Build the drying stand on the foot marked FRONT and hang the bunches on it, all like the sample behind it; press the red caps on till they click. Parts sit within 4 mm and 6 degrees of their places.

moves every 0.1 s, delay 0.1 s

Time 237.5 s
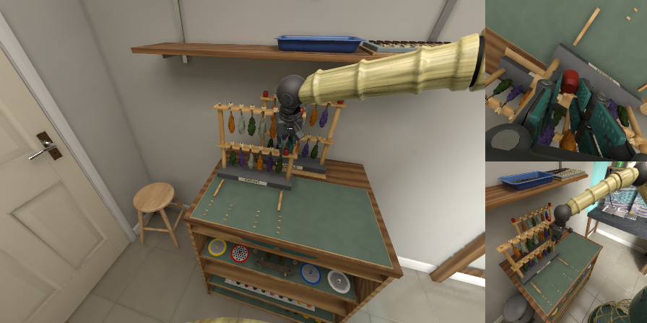C537 R537595401511595528401511502022e617508307

R459466511500501500500
R458468513501502501500
R458469515
R458470517501501501500
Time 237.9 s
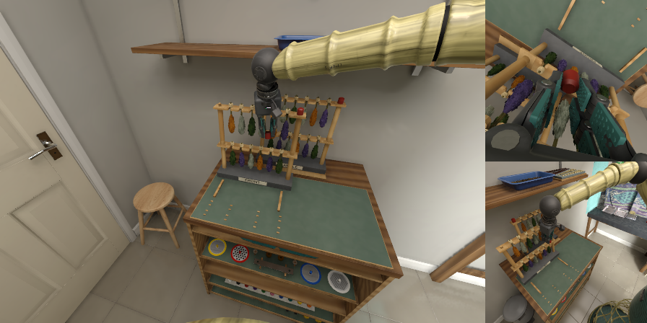C537 R520580407511595528401510504022e602502312

R458471519501501501500
R459473521502501501500
R459476524502502502500
R459478529502502503500
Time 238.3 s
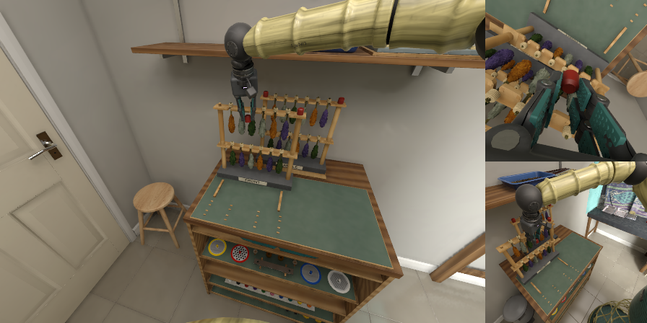C537 R502568415510595529401509506022e585501318

R461482533502502502500
R464488537503501503500
R467493540504501503500
R476498539504501503500
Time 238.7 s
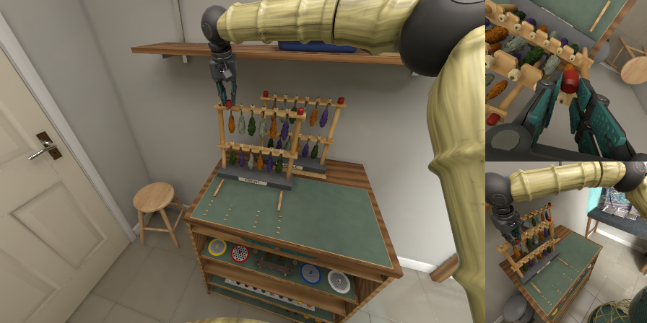C537 R483559431507595531401504509022e561508329

R483502534503501503500
R490503524
R495503515502501501500e487507504
R499501507e495501500
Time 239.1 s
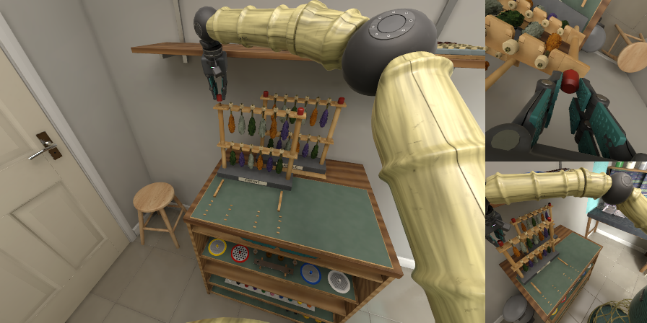C537 R476560443505594533401501510022e552514333

Re500500500
hold
hold
hold
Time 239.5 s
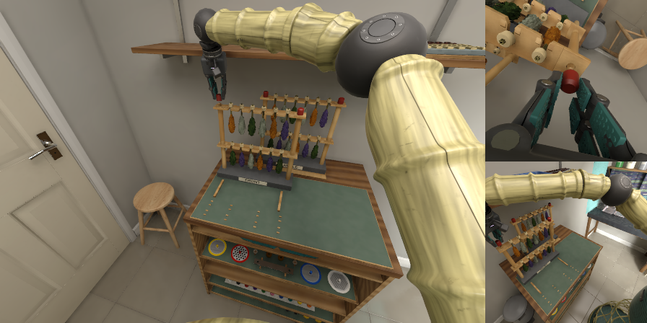C537 R476560445504594534401501511022e550514333

hold
R500503499
R501507499
R501509499499500501500
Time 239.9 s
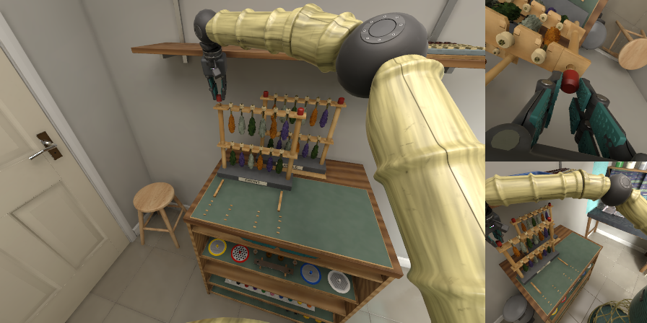C537 R476561445505594534401501511022e551515333

R500509500
R500508500
R499507500
R500506500
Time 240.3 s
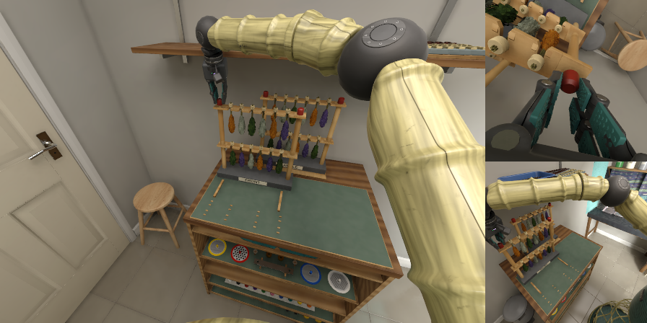C537 R476565445504594533401500511022e552516334

R500505500
R500505501
R499506501
hold
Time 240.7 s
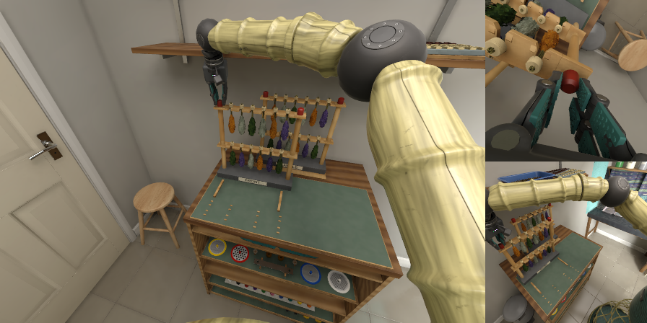C537 R476566445504594534401500511022e552517335

hold
R500504501
R499501500500500500516
hold
hold
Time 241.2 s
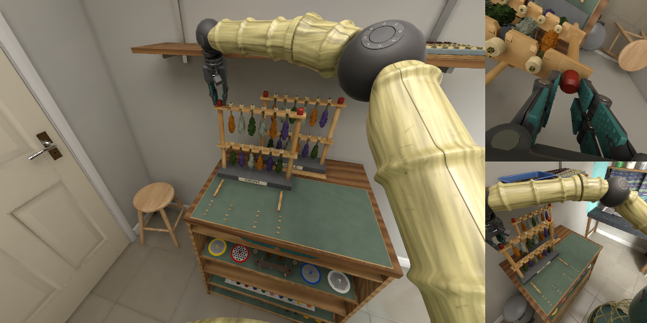C537 R476566445504594533401500511036e552516334

hold
R500498499
R500493497
R500486495500500500522
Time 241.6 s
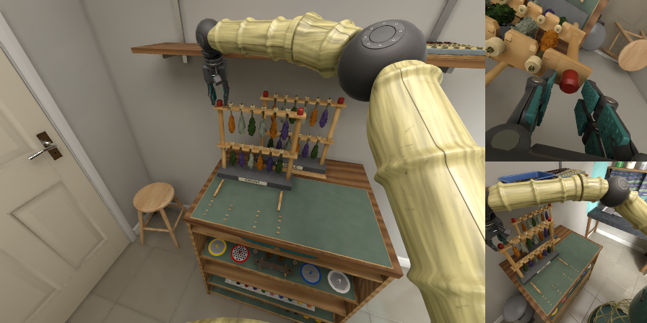C537 R476565445504594534401500511038e552516334

R499478490
R498474485
R495478475e507478486
R493485466e512476483
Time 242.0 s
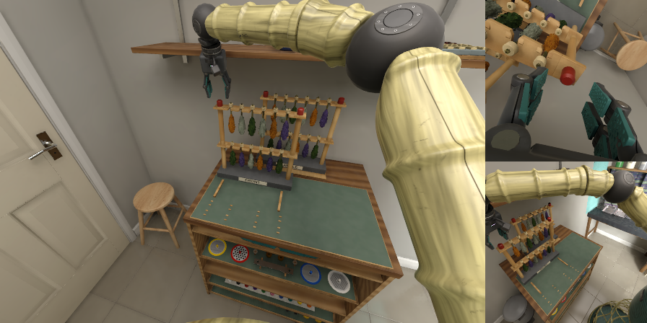C537 R476556440504594534401500511060e553512332

R493491466e513480485
R494495471
R496498481
R497499489
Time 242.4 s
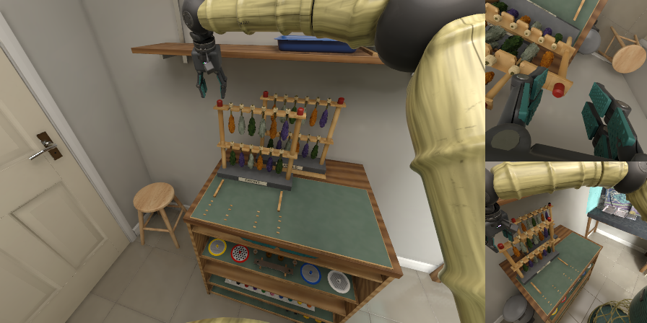C537 R473553426504594534401500511060e558503325

R498499495
hold
hold
hold
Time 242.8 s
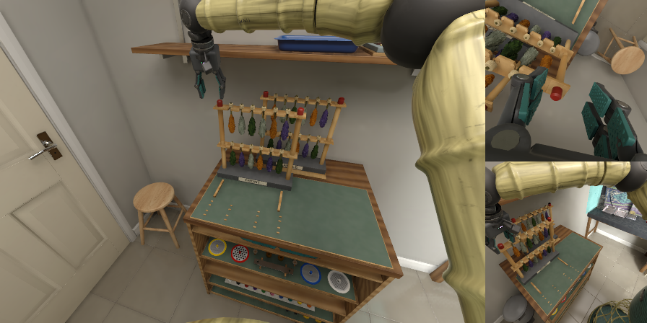C537 R472553424504594534401500511060e559501324

hold
hold
hold
hold
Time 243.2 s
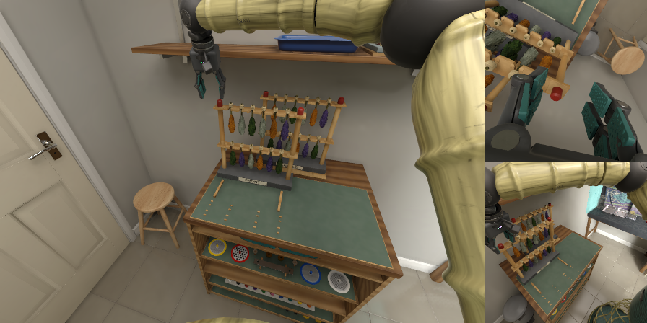C537 R472553424504594534401500511060e559502324

hold
hold
hold
hold
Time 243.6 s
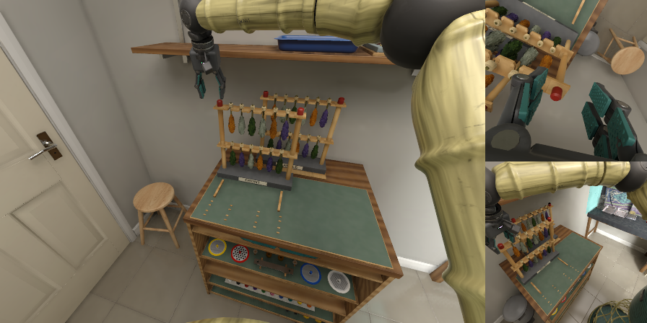C537 R472553424504594534401500511060e559502324

done
